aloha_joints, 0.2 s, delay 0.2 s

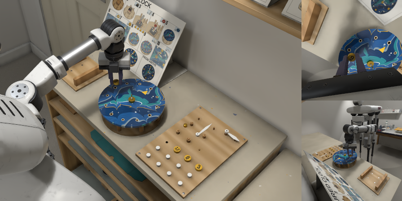R joints -63 99 82 76 82 100 130, 783 243 100, 0 0 -100, 57 -82 0, 22. Torso joints 585. Base. Camera 23 -420 1020, 58 39 -72, 57 -82 2
[-1.097, 1.737, 1.433, 1.331, 1.436, 1.745, 2.274, 0.20, 0.585, 0.000, 0.000, 0.000]

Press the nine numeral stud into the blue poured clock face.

[-1.101, 1.717, 1.450, 1.311, 1.462, 1.721, 2.344, 0.10, 0.585, 0.000, 0.000, 0.000]
